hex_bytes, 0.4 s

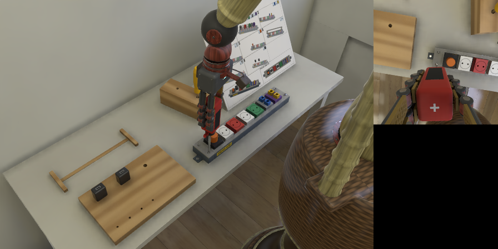R 71 691 696, -1 100 0, 57 1 82, 41. Base. Camera 879, 0 72 69, 100 0 0

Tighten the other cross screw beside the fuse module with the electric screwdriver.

81E7FF7C47FC7F67E5C24800800800
